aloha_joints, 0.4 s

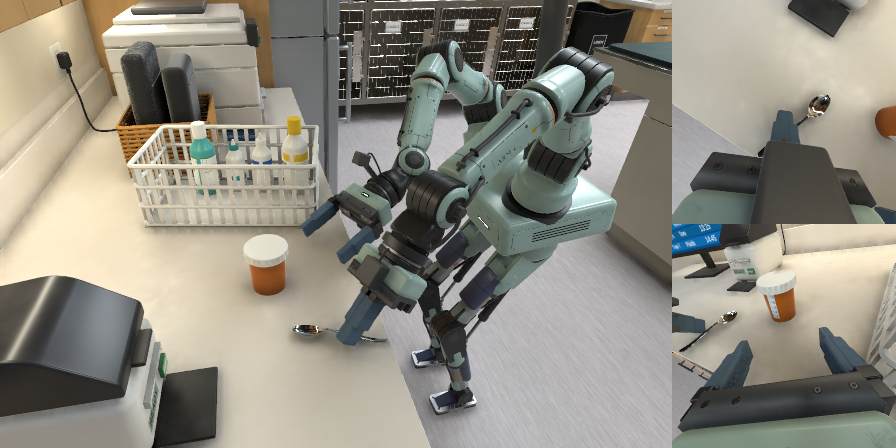R joints -47 62 1 73 51 -33 120, 493 323 36, 83 44 -35, 47 -88 0, 94. L joints 34 25 8 77 -20 23 2, 498 534 23, 58 26 -77, 41 -91 0, 0. Torso joints 287. Camera 602 943 489, -17 -82 -55, -98 20 1
[0.602, 0.432, 0.132, 1.337, -0.352, 0.405, 0.031, 0.00, -0.825, 1.086, 0.023, 1.275, 0.894, -0.575, 2.094, 1.00, 0.287]

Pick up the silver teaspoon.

[0.695, 0.508, 0.327, 1.107, -0.252, 0.720, -0.309, 0.00, -0.825, 1.086, 0.023, 1.275, 0.894, -0.575, 2.095, 1.00, 0.287]
